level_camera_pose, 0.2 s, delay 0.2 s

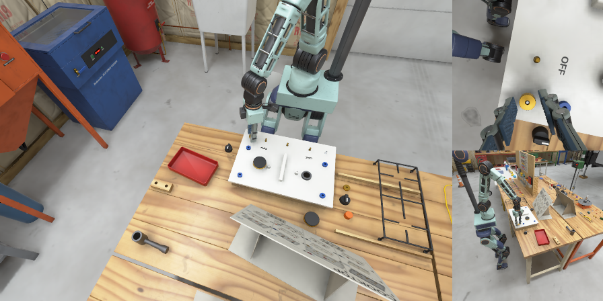R 65 771 609, 1 100 1, 18 1 -98, 38. Base. Camera 1717, -5 82 56, 100 6 0
R516693402501600501518501402038 B500500500

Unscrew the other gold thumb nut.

R516693402500600501434501425038
